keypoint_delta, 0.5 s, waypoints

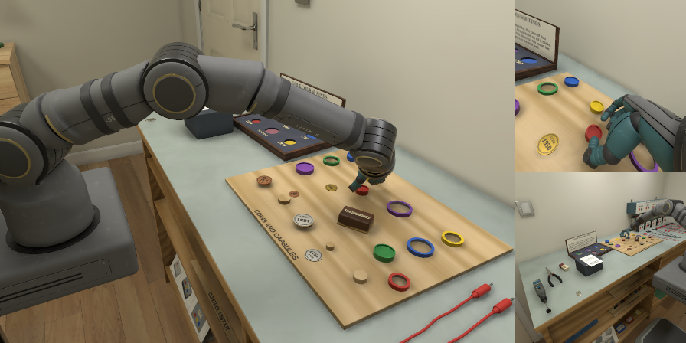R 222 430 684, -23 91 35, 84 0 55, 19, tips 13 17 90, 14 61 91, 5 37 62. Base. Camera 456, 0 50 87, 100 0 0

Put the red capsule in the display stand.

R498510502504500502496500498t500501500i501498500m500500500 B499500500
